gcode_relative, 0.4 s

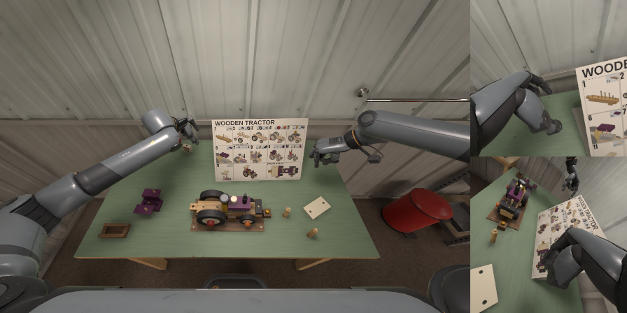R 522 -322 1014, 0 0 -100, 34 94 0, 0, tips 24 44 81, 23 47 124, 6 44 75, -13 40 67. L 658 173 1038, 12 -38 -92, -97 -23 -3, 41, tips 17 -7 123, 27 -85 125, 6 -44 75, -13 -40 66. Base. Head 0 50. Camera 127 0 1528, 64 0 -77, 0 -100 0

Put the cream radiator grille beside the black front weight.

T2 G91 G1 X23.6 Y25.6 Z-33.0 A-0.9 B0.8 C16.0 S40.6
